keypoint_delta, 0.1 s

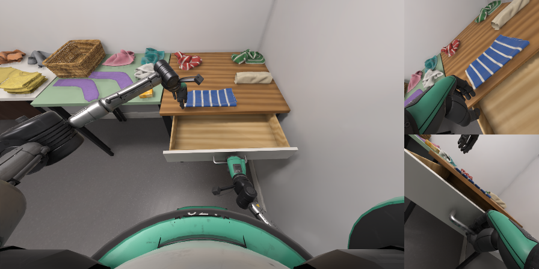R 130 638 262, -2 90 43, -3 -43 90, 0, tips 16 47 122, 22 54 125, 5 48 123, -13 53 121, -27 63 109. L -89 443 484, 0 100 -9, -8 -9 -99, 29, tips 15 -25 124, 21 -69 125, 4 -68 125, -13 -69 121, -28 -71 109. Base. Head 0 52. Camera 1348, 0 82 57, 100 0 0

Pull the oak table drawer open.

R499498496500500500500500500t505528484i497478488m500493496r501493497l500498500 L500500499500500504499499495t500500500i500500500m500500500r500500500l500500500 B500500500
